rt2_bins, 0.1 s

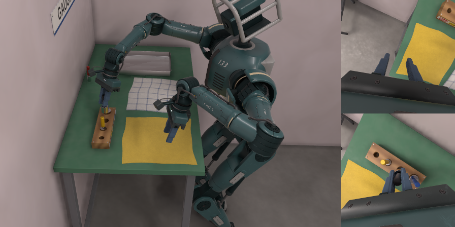R 600 -33 133, 28 20 -94, 58 -81 0, 15. L 375 288 201, 27 -1 -96, -1 -100 1, 44. Base. Camera 581 1242 1037, -17 -78 -60, -98 18 5

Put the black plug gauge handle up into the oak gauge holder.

0 128 129 125 127 128 128 255 128 128 128 128 128 128 154 128 128 128
